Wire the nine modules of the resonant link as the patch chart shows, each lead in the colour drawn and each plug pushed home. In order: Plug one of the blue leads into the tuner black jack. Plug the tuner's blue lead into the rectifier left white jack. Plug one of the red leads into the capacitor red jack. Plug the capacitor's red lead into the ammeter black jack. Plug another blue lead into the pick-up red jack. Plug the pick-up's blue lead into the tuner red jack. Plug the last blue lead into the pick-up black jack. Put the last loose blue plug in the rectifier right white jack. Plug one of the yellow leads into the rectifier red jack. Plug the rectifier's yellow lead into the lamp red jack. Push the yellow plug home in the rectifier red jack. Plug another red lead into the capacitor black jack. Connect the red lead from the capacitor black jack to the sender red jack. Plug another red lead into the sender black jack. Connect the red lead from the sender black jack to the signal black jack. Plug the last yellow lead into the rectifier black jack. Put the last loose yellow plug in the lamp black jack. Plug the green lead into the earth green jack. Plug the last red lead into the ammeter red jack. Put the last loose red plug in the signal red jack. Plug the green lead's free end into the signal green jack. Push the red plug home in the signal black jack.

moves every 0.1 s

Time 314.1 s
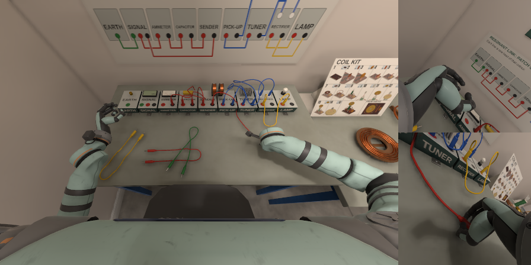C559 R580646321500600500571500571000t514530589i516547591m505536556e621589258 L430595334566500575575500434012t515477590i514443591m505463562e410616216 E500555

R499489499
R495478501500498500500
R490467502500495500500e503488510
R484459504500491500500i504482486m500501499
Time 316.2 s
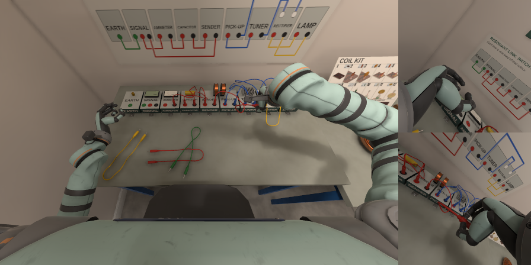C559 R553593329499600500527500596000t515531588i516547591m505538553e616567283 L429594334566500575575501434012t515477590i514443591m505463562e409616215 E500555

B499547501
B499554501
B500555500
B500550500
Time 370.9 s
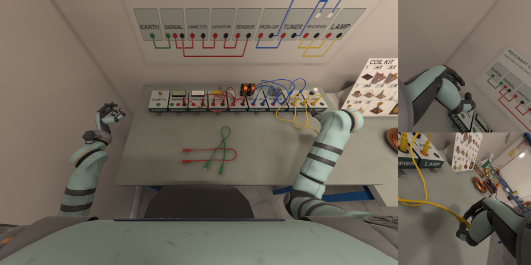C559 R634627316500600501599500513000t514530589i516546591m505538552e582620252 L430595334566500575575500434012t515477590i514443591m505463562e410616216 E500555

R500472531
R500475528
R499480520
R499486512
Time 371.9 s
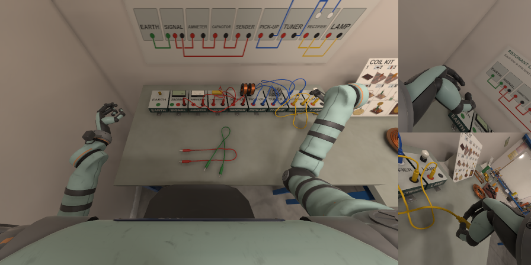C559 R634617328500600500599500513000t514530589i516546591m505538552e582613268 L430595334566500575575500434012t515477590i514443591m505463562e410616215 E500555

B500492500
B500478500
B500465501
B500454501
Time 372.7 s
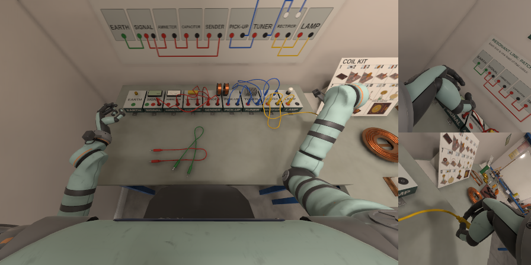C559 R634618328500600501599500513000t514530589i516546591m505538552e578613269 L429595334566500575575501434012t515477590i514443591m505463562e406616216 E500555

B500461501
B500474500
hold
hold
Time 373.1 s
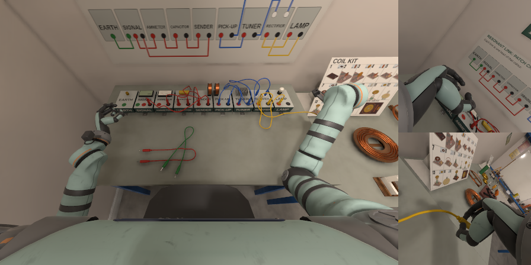C559 R633618328500600500599500513000t514530589i516546591m505538552e580613269 L428595334566500575575501434012t515477590i514443591m505463562e407616215 E500555

Rt504518490i504481484
hold
hold
hold
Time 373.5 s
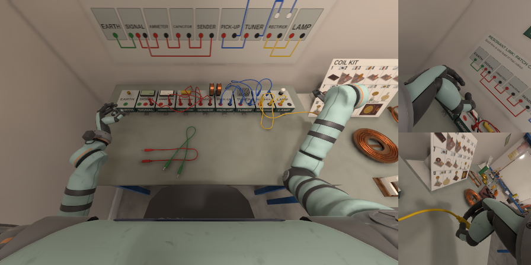C559 R635617328500600500599500513000t514530589i516546591m505538552e583613268 L430595334566500575575500434012t515477590i514443591m505463562e410616216 E500555

hold
hold
hold
hold
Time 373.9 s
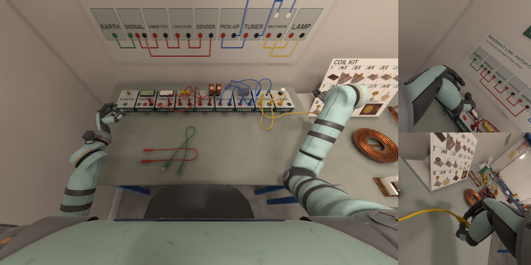C559 R635617328500600500599500513000t514529589i516546591m505538552e583613268 L430595334566500575575500434012t515477590i514443591m505463562e410616215 E500555

hold
hold
R500496500502499501500
R499493501505498503500
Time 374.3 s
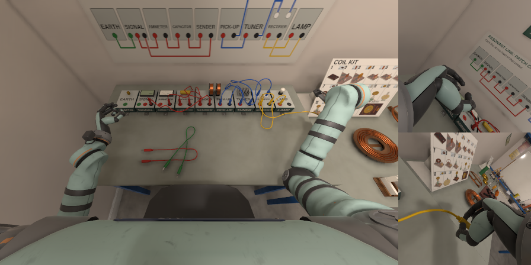C559 R634617328499600503599501514000t514529589i516546591m505538552e582613268 L430595334566500575575500434012t515477590i514443591m505463562e410616215 E500555

R498489503510496505500
R498486504513495506500
R499484505515494507500
R498483506516494508500
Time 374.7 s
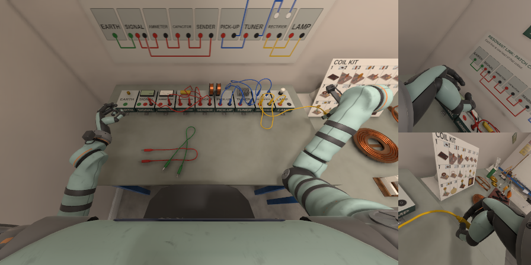C559 R633611331488597522597506522000t514529589i516546591m505538552e582613269 L430595334566500575575500434012t515477590i514443591m505463562e410616215 E500555

R497483508516494508500
R496483511516494508500e502499501
R495482514516494508500
R494482517516494508500
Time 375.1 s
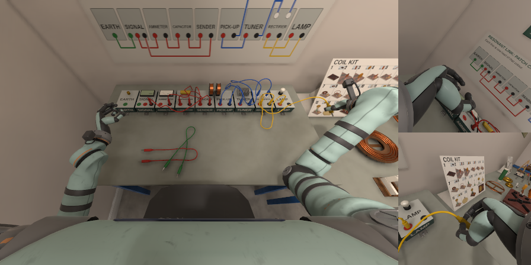C559 R631603338474587543594511534000t515529589i516546591m505538552e582612270 L430595334566500575575500434012t515477590i514443591m505463562e410616216 E500555

R494483518517494508500
R494485519517494508500
R493490520516493508500
R492496521516493508500
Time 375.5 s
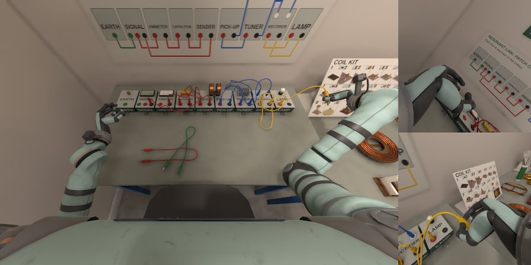C559 R628598348459570559588513546000t515529589i516546591m505538552e583611272 L430595334566500575575500434012t515477590i514443591m505463562e410616216 E500555

R493503522517494508500
R492508522517494508500
R492511519517494508500
R493513515516494508500e497506490
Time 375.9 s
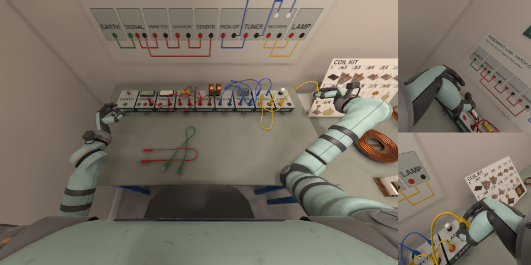C559 R624601358446548569582510557000t515529589i516546591m505538552e580613270 L430595334566500575575500434012t515477590i514443591m505463562e410616215 E500555

R493517506516494508500e501509482
R494520497516494508500e499511479
R495522492516494508500e499510479
R496524492515495507500e501507481
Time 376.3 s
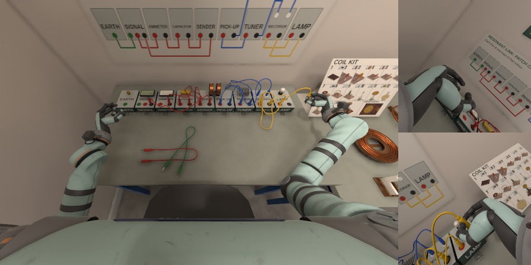C559 R621610357435524572575504566000t515529589i516546591m505538552e580617262 L430595334566500575575500434012t515477590i514443591m505463562e410616216 E500555

R498527497512496506500
R499528504508497505500
R499525511505498503500
R499521515503499501500
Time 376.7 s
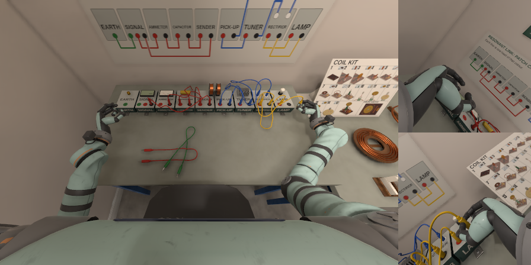C559 R621622360431511571572501570000t515529589i516546591m505538552e581617262 L430595334566500575575500434012t515477590i514443591m505463562e410616216 E500555

R499512518
R499504519501500500500
R500500519
R500499518
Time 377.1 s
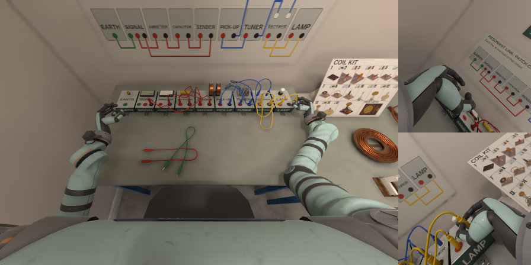C559 R621624369430510571571500570000t515529589i516546591m505538552e583612270 L430595334566500575575500434012t515477590i514443591m505463562e410616216 E500555

R500498514
R500498509
hold
hold
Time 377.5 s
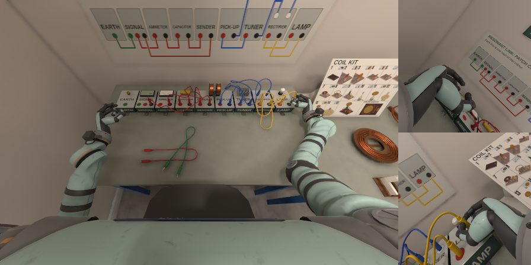C559 R621624373431510571572500570000t515529589i516546591m505538552e585609274 L430595334566500575575500434012t515477590i514443591m505463562e410616215 E500555

hold
Rt505519490
hold
R500498499
hold
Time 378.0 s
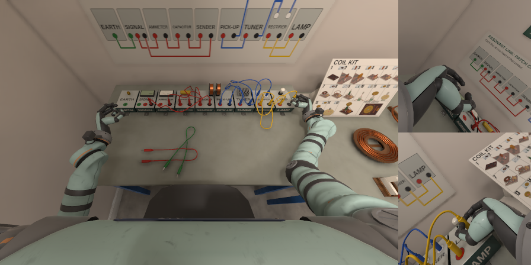C559 R621624373431510571572500570000t516529590i516546591m505538552e584609273 L430595334566500575575500434012t515477590i514443591m505463562e410616215 E500555

hold
hold
hold
hold
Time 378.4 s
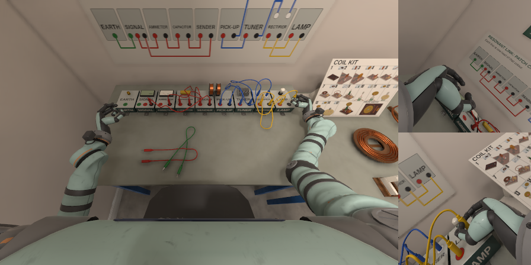C559 R621624373431510571572500570000t517529590i516546591m505538552e585609273 L430595334566500575575500434012t515477590i514443591m505463562e410616215 E500555

hold
R500500500
R500503501
R501505500
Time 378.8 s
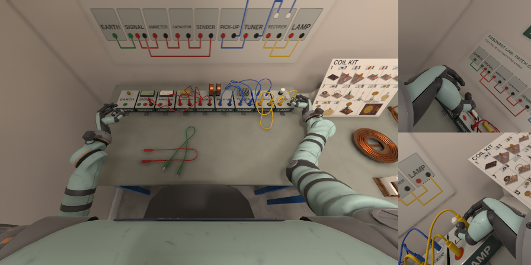C559 R621625373431510571572500570000t517529590i516546591m505538552e585609274 L430595334566500575575500434012t515477590i514443591m505463562e410616215 E500555

R501505500
R500504500
R499503499
hold
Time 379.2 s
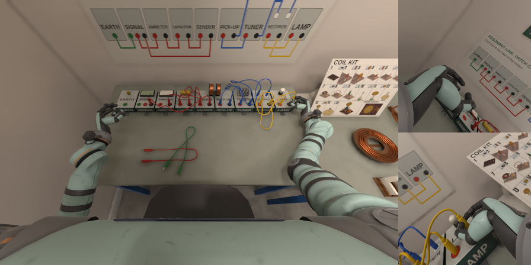C559 R621628373431510571572500570000t517529590i516546591m505538552e586608275 L430595334566500575575500434012t515477590i514443591m505463562e410616215 E500555

hold
hold
R500501498496500497500
R501502497493500494500
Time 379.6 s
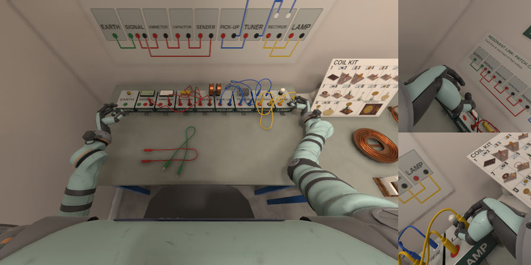C559 R621628373431513571572500570000t517529590i516546591m505538552e586608274 L430595334566500575575500434012t515477590i514443591m505463562e410616215 E500555

R501503496491500491500
R500505495490500490500t501519489
R500507496493500493500
R500508497496500497500
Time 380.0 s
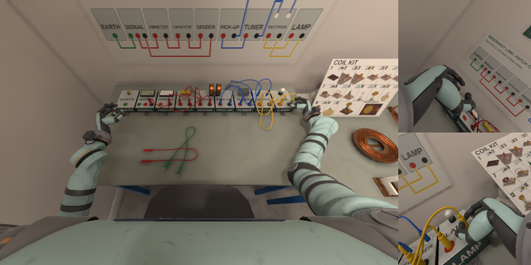C559 R622630372434530569572499570000t517529590i516546591m505538552e586610272 L430595334566500575575500434012t515477590i514443591m505463562e410616216 E500555

R500510497
R500512497
R500513498
R500511498
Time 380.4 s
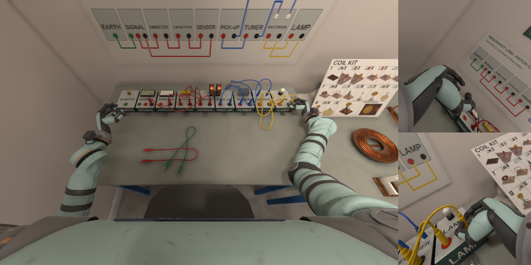C559 R622632373434531568572499570000t518530589i516546591m505538552e587610273 L430595334566500575575500434012t515477590i514443591m505463562e411616216 E500555

Rt500519488i504481485
hold
hold
R500503498
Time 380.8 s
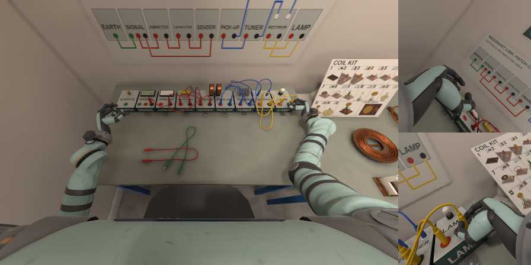C559 R622633373434532568572499570000t519530589i516547591m505538552e587609273 L430595334566500575575500434012t515477590i514443591m505463562e411616216 E500555

R500499498t499515492i503485490
R500498499t500505498i501494497
Rt500499500i501500500
Ri500501500
Rt501499499i500501499
